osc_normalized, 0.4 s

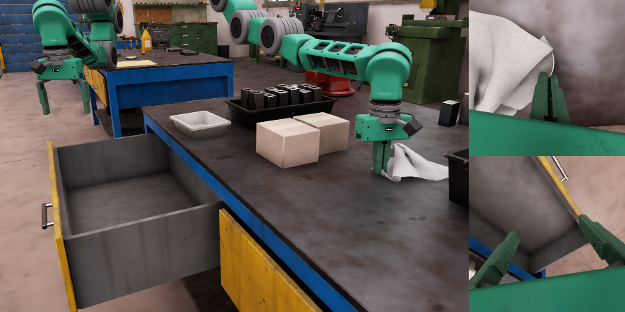R 327 -236 351, 0 0 -100, 0 -100 0, 104. L 598 564 251, 7 1 -100, 12 -99 -1, 3. Base. Camera 1379 225 603, -93 1 -36, 2 100 -1

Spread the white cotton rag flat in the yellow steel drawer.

[0.026, 0.020, 0.012, 0.014, -0.014, 0.028, -0.92, 0.007, -0.010, 0.036, 0.000, 0.000, 0.000, 0.91, 0.000, 0.000, 0.000]
